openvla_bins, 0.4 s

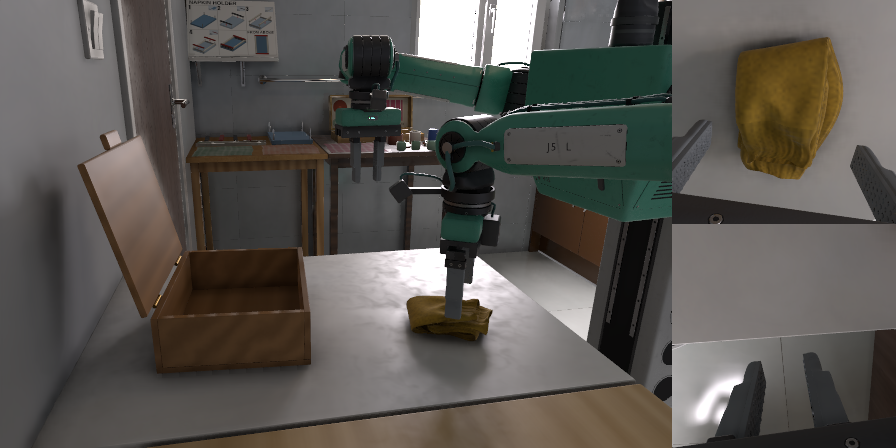R 57 -92 920, -1 95 31, -96 9 -28, 30. L 176 95 701, 1 95 31, 37 -29 88, 108. Base. Camera 361, 1 -95 -30

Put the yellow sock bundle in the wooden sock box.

128 128 128 128 128 128 70 127 158 138 128 128 128 250 128 128 128
